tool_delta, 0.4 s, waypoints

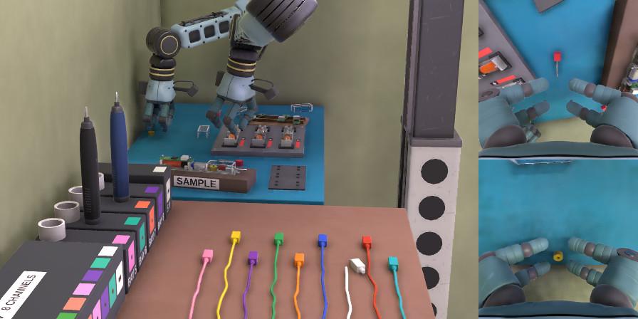R -198 517 1882, -8 100 1, -9 0 -100, 23, tips 19 -20 109, 19 20 109, -19 19 109, -19 -19 109. L -23 452 1644, -18 98 10, -46 1 -89, 23, tips 18 20 109, 19 -20 109, -19 -20 109, -19 19 109. Base. Camera 526, 0 30 95, 100 0 0

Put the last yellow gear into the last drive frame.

R501500512500500500501t500500500i500500500m500500500r500501500 L500500500500500500501t500499500i500500500m500500500r500500500
